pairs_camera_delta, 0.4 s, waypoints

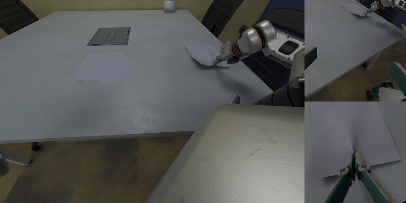R 365 -230 652, 2 -5 100, 100 2 -2, 1. L -209 23 153, 61 -24 76, 75 50 -44, 144. Camera 387, 0 -65 -76

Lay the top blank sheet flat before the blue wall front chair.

R: position x=+3 y=+31 z=+2 rotation rx=+0.0 ry=-0.3 rz=-0.4 grip=-1 | L: position x=+1 y=-7 z=+12 rotation rx=-0.4 ry=-1.0 rz=-1.1 grip=-16
